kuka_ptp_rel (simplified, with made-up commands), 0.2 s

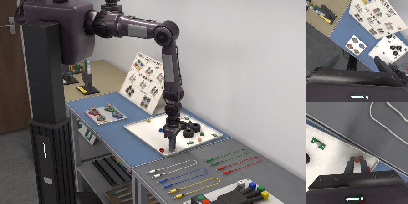R joints 39 92 -122 91 -8 1 -2, 104 -553 21, 0 0 -100, -100 -1 0, 18. L joints 152 -4 -131 95 -36 58 -164, 440 -49 501, 0 0 -100, 0 -100 0, 110. Torso joints 858. Base. Camera -1491 -1171 971, 84 38 -38, 41 -91 0

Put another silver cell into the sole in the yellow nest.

R: PTP_REL {A1 0.91, A2 5.39, A3 2.53, A4 5.05, A5 -3.41, A6 -1.27, A7 -2.98}
R: GRIP(0.0)
L: PTP_REL {A1 0.07, A2 0.12, A3 0.03, A4 0.17, A5 -0.01, A6 -0.06, A7 0.02}
